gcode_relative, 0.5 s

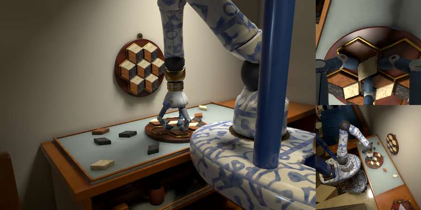R 374 40 40, -2 -2 -100, 100 2 -2, 38, tips 0 -27 133, 23 14 133, -23 13 133. Base. Camera -343 622 374, 79 -55 -25, -58 -82 -3

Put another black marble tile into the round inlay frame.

G91 G1 X0.0 Y0.2 Z10.8 A0.0 B0.0 C0.0 S46.6
M100 (thumb) 0.0 -2.6 0.0
M100 (index) 3.7 1.5 0.2
M100 (middle) -3.2 1.9 0.0
